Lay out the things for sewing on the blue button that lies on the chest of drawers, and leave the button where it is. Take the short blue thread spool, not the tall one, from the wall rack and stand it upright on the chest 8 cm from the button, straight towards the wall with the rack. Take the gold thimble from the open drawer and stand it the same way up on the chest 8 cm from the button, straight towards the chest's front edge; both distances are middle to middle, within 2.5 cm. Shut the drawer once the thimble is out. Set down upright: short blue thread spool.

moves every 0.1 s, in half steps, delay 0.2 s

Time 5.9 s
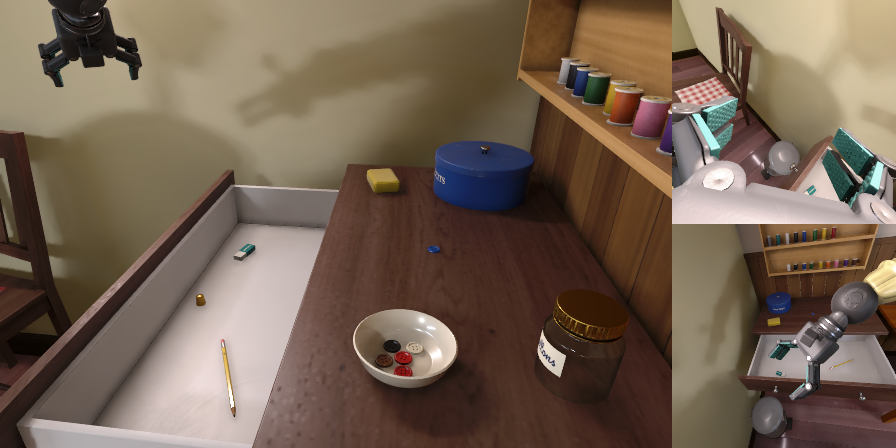C527 R391533474466561571589498545112e415446325

hold
R506500500502502499500
R518500498504506499497
R542498491506512498500
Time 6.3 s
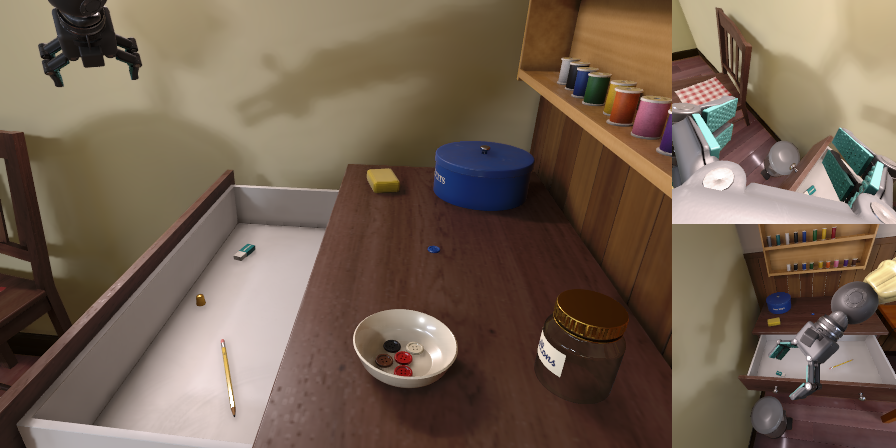C527 R391533474466561571589498545112e415446325

R566498489510520498493
R586496486516526496500
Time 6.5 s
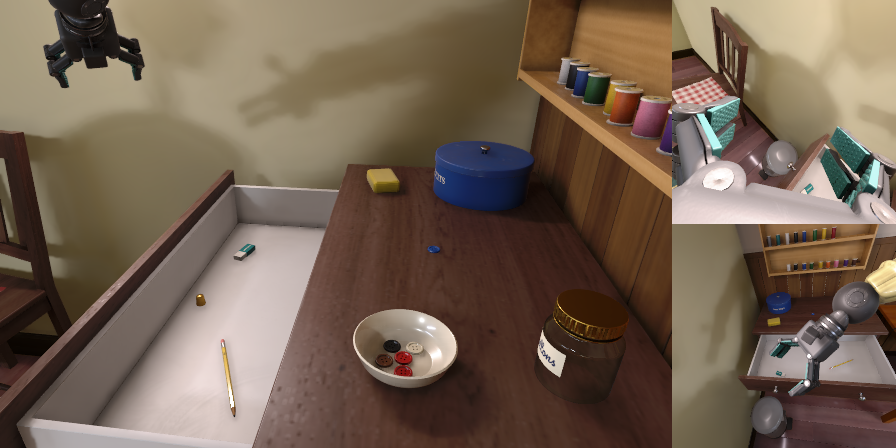C527 R394533474468560573591497542109e415446323

R598496483518528496497
R606496482517530494500
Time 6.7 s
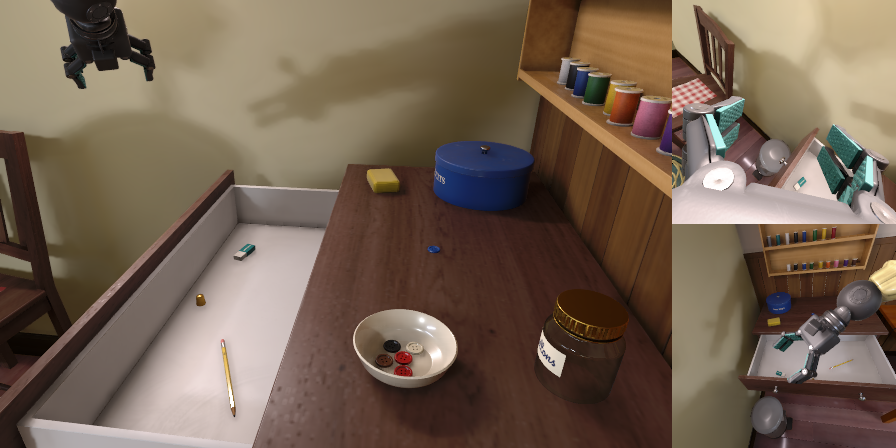C527 R402533472475557578594494534102e416448320

R606496482517532494497
R605496485518532496500
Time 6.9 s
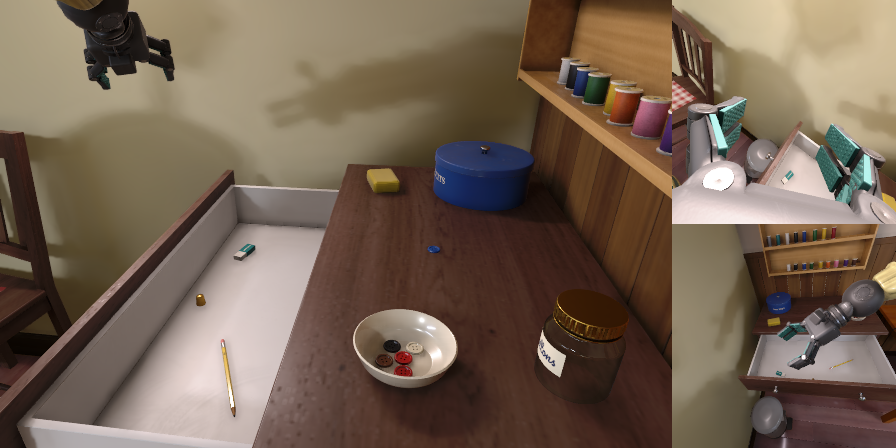C527 R414532470485552584597491523098e418451314

R606496482518532496493
R606496482519532495500
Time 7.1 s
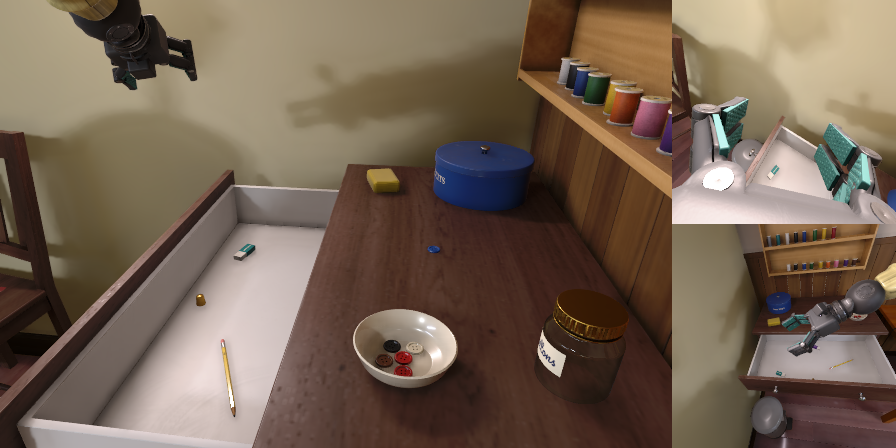C527 R426532468496546589599488510095e420454309

R605496483519532493497e526542473
R605496483517532494500
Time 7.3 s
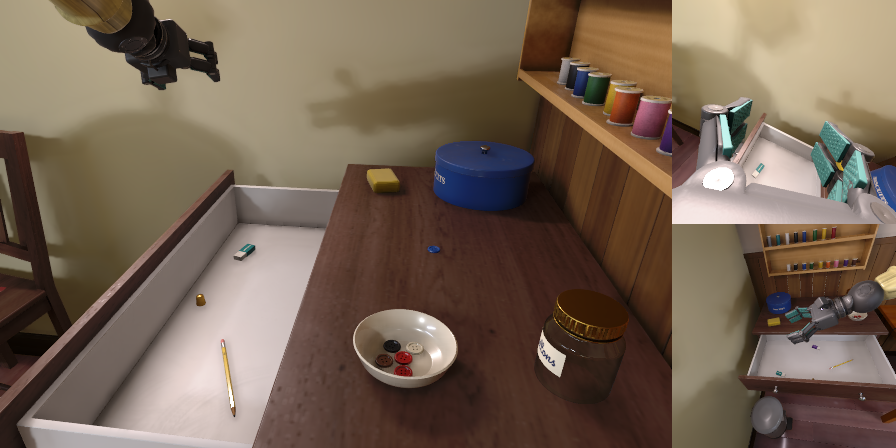C527 R435531467505542591599486501087e423459305

R605494483518532496497
R606496482519534495500
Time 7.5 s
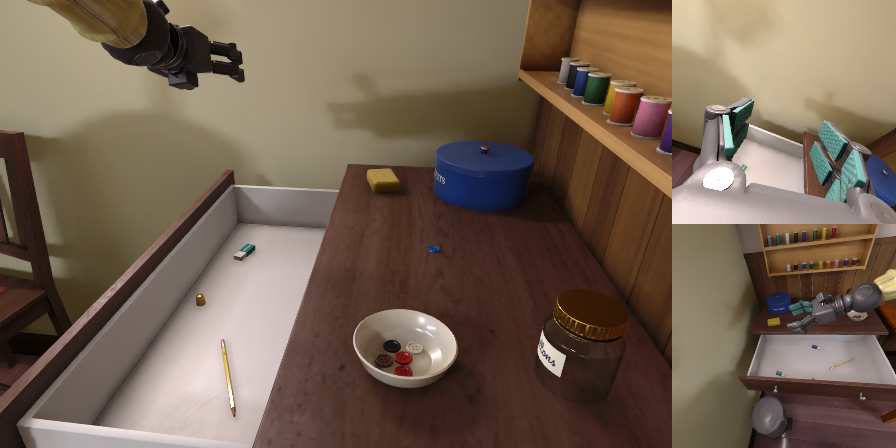C527 R449531464519534592598484485084e426464302

R606496481518532496496
R606496482516532496500
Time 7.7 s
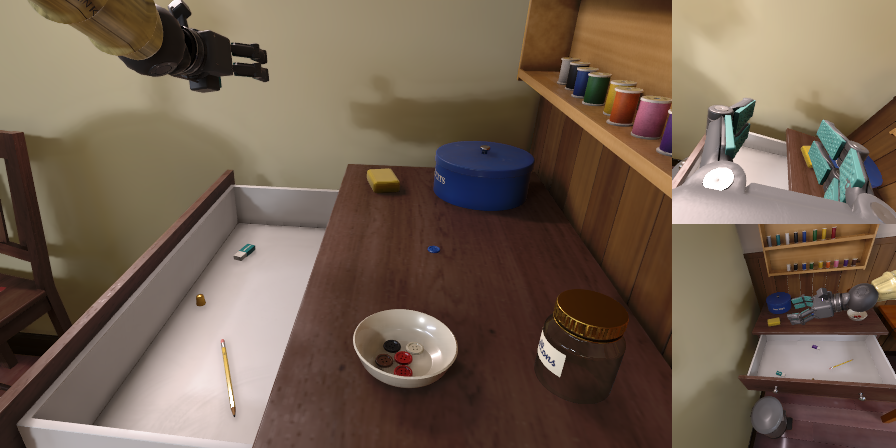C527 R461530462531527591595484472081e429468299

R603494484516534496494e517524513
R603494484514534497500
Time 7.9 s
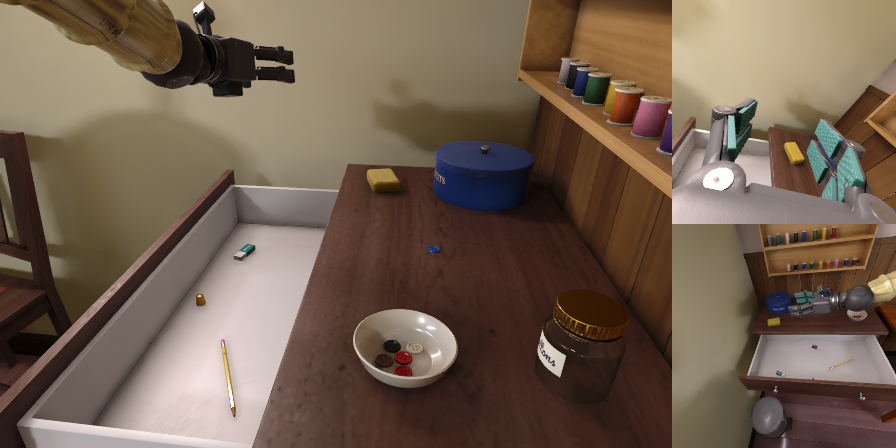C527 R473530460542521588591485460077e432474298

R604494481511534500497
R604494481510534503500
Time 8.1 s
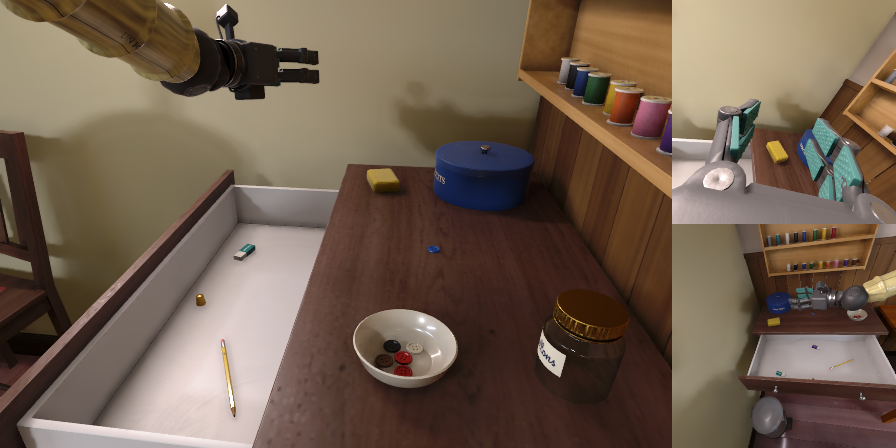C527 R485530458553516583584487448070e434477299

R604492481508536504496
R603492484504536505500
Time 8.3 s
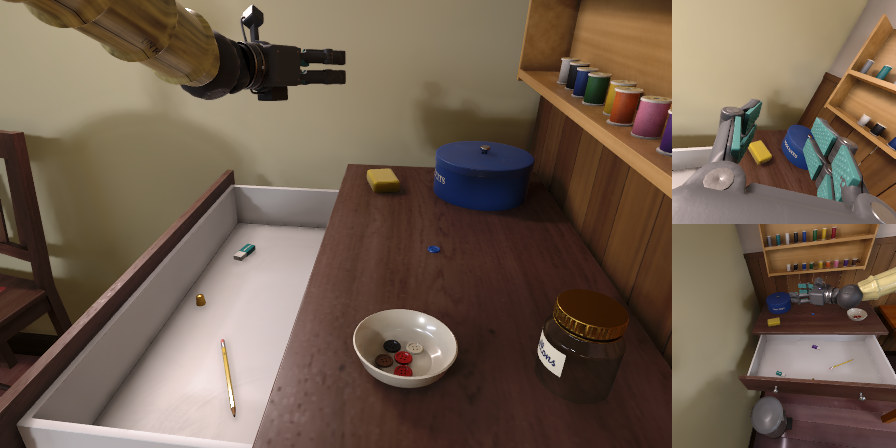C527 R497529456563513576577490438067e435478301

R600492483503536508497e496472559
R598490483501536508500e492468567
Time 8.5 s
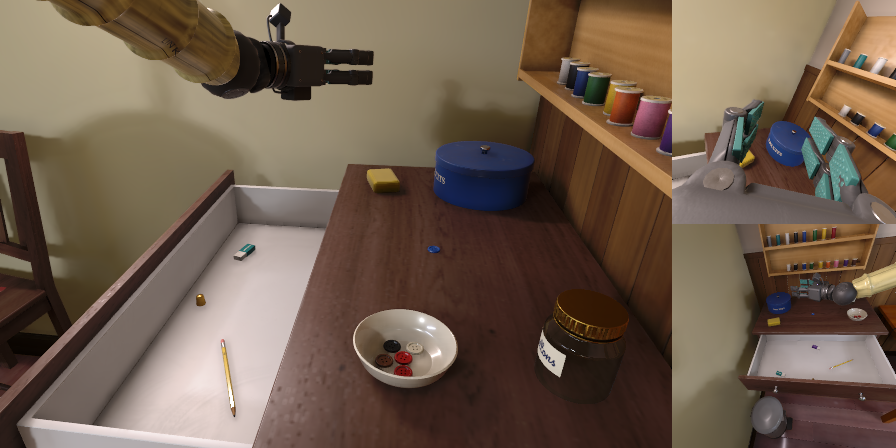C527 R509529453573512568569493428063e436478305

R596490482500536511493e492468571
R593490485500534511500e491470574
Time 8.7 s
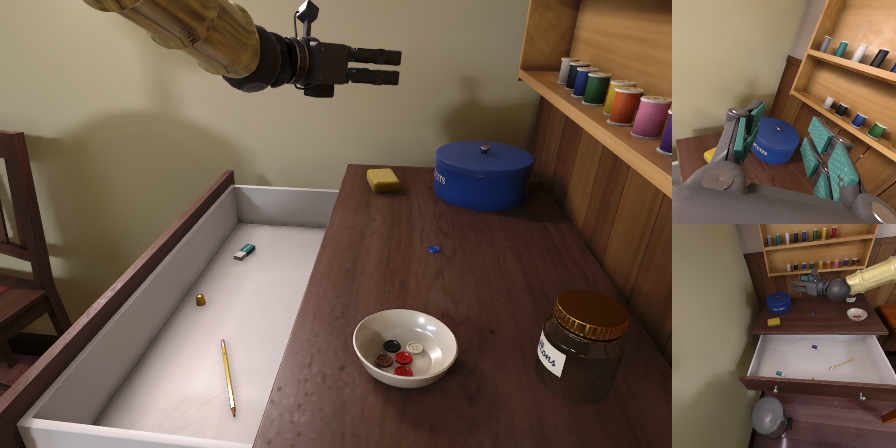C527 R520528451581514558559495419059e436475311

R590490484498534511497e490476578
R588488485498534513500e492482582
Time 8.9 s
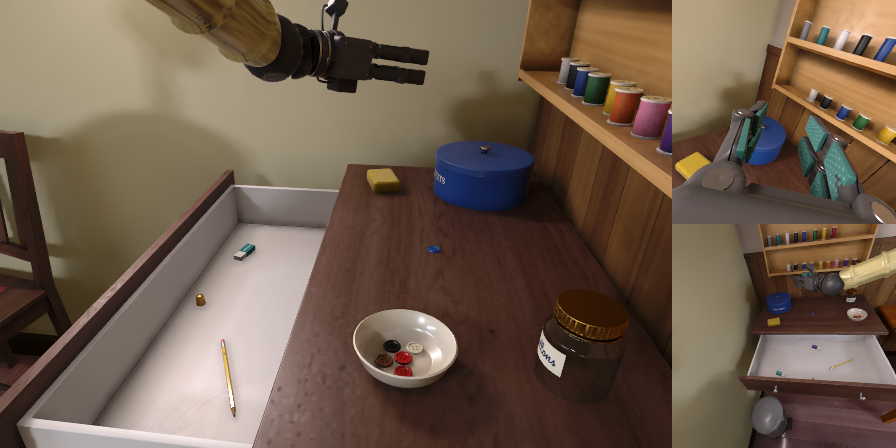C527 R531527449587518547548497412053e435472318

R587488487498534513497
R589488487498534511500
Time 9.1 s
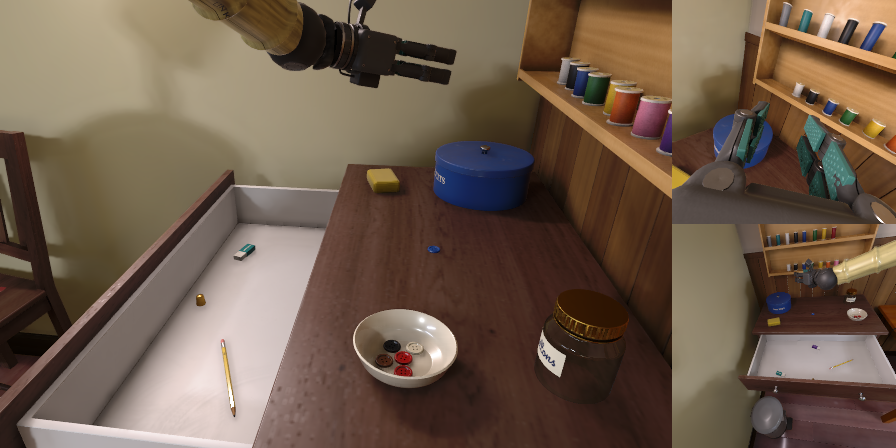C527 R539527447590521538539498408049e434470326

R588490485500534511496
R584490486500534511500
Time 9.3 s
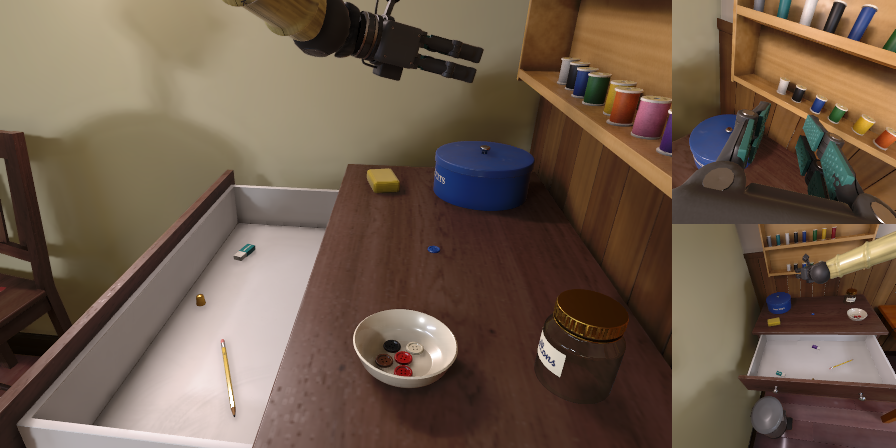C527 R551526445593527523525499403046e434469335

R575492490499530509500
R556492495500522506500
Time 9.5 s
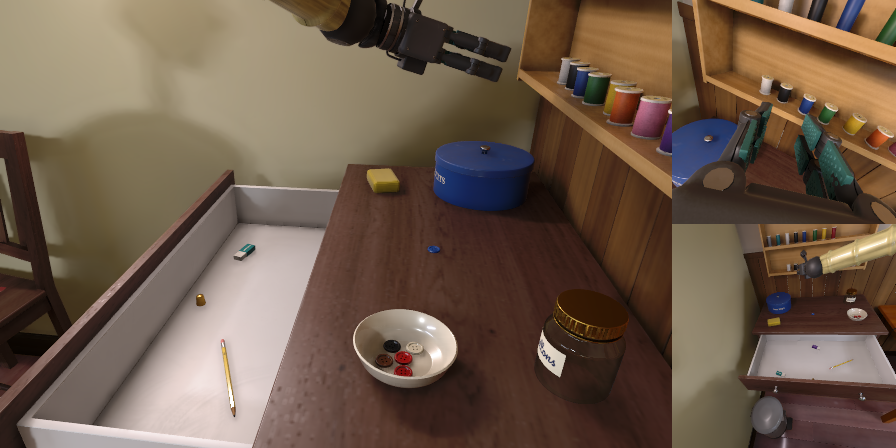C527 R561525442594531511512500401042e434471344

R535494496499514504500
R516494498501508502500
